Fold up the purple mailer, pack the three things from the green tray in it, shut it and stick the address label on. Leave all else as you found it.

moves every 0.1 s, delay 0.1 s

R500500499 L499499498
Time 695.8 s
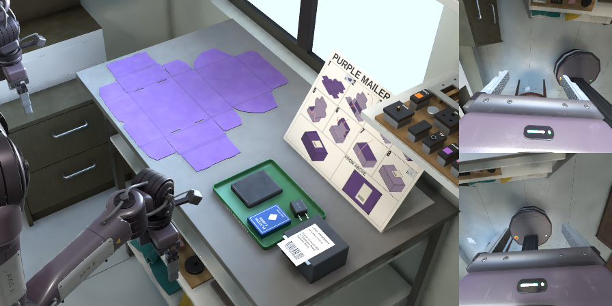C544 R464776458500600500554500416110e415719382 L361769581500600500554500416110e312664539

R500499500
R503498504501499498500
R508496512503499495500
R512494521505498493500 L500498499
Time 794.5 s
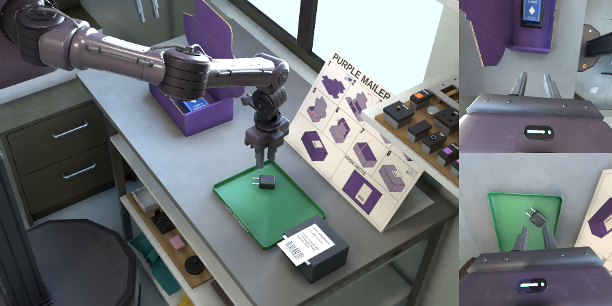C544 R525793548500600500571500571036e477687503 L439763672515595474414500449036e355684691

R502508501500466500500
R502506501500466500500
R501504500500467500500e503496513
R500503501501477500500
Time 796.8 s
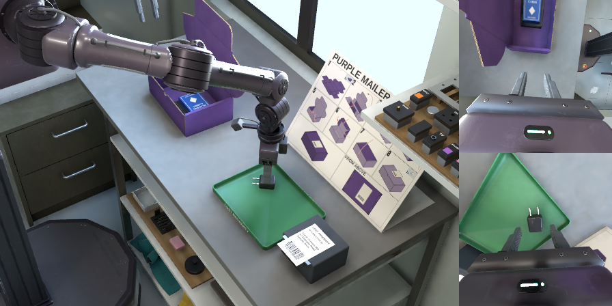C544 R527804548500600500513500599060e478689511 L439763672515595474414500449036e355684691

R499522500500500500460
R499509500500500500460
R499502499
R498500499500500500460
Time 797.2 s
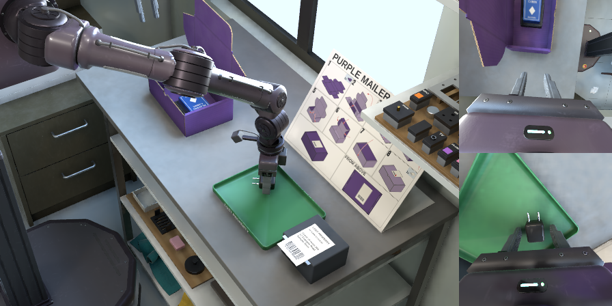C544 R527813548500600500513500599054e478696515 L439763672515595474414500449036e355684691

R498499499500500500460
hold
hold
hold
R499486499
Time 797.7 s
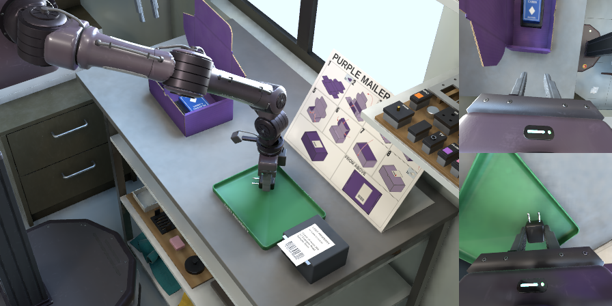C544 R527813548499600500512500599035e478696515 L439763672515595474414500449036e355684691

R498472501500501500500
R492459508501505500500
R482453515500509500500
R471462526500514500500e501481493
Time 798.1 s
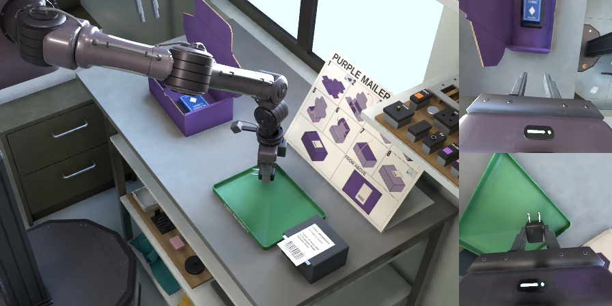C544 R525803550500600501516500599035e478689510 L440763672515595474414500449036e355684691

R462476536500519500500
R459484542500520500500
R458487543500520501500
R458488542500521501500
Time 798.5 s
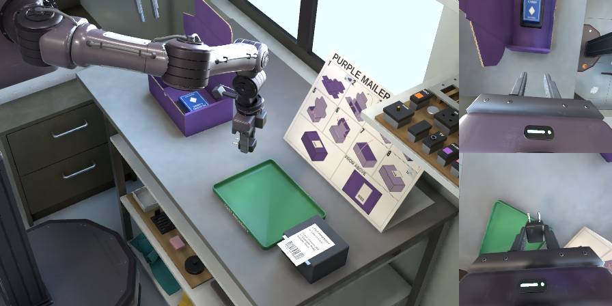C544 R511790564501600501541499591035e478684507 L439763672515595474414500449036e355684691

R459489543500521500500
R463492546500520500500e503506536
R468495549500520501500e502506546
R471498553500521501500
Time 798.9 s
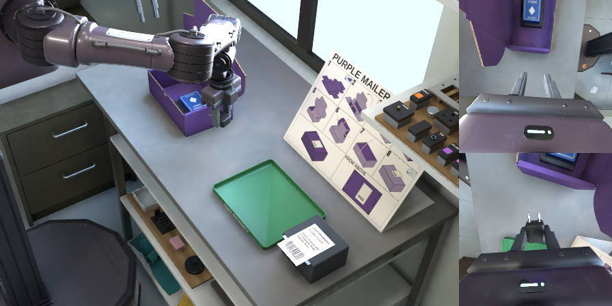C544 R495786581501600500564499577035e480686518 L439763672515595474414500449036e355684691

R473499553500520500500
R473499553500513500500
R474500551501506500500
R478502543501503499500
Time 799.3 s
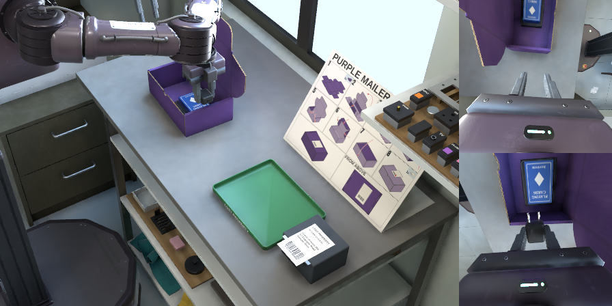C544 R483786605500600500584500555035e477690539 L439763672515595474414500449036e355684691

R484504534
R492508522
R498510512
R500506504
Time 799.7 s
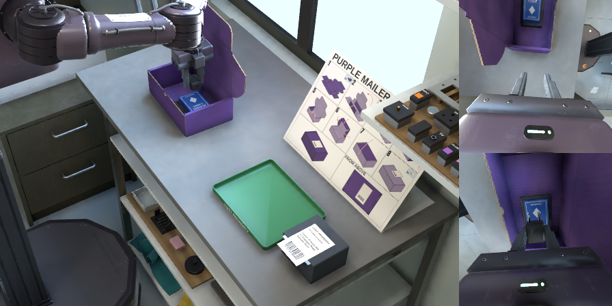C544 R474788624500600500586500551035e471693555 L439763673515595474414500449036e355684691

R499501500
hold
hold
hold
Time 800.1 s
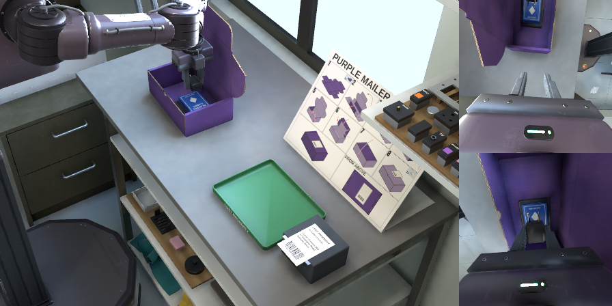C544 R474790626500600501586500551035e470694556 L439763672515595474414500449036e355684691

hold
R500499498
R501499497
hold
hold
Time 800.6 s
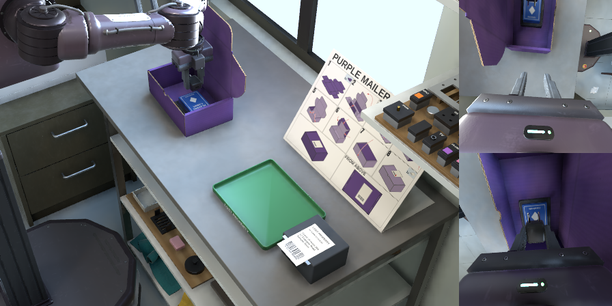C544 R474790626500600500586500551035e470694556 L439763672515595474414500449036e355684691

hold
R499518498499500500500
R499535498e488517515
R499533499e489515512
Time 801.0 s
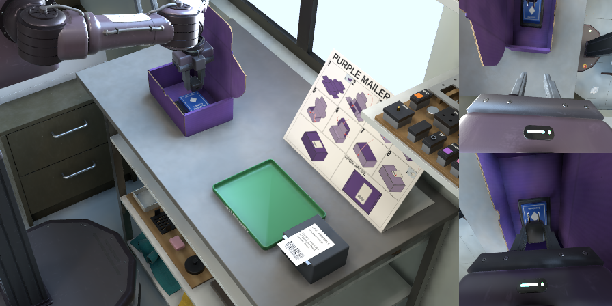C544 R474793625500600500586500551035e469696557 L439763672515595474414500449036e355684691

R500522499501500500513
R500513498
R500506498
hold
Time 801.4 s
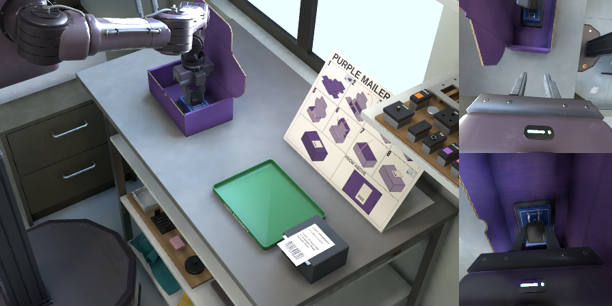C544 R474804625500600500586501551035e466701560 L439763672515595474414500449036e355684691

hold
R499499499
hold
hold
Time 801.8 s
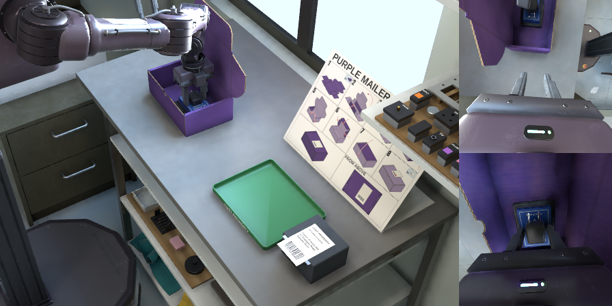C544 R474805626500600500586500551048e466701560 L439763672515595474414500449036e355684691

hold
R499484498
R499468497
R501455495
